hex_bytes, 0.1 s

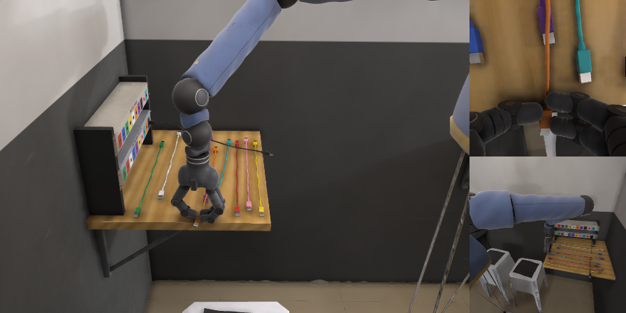R -93 698 945, 0 100 1, 98 1 -19, 5, tips 0 -17 158, 15 7 160, -15 13 159. Base. Camera 1557, 0 47 88, 100 -1 0

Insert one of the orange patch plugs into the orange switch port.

800800800800800800FFF800800800800800800800800800800800800
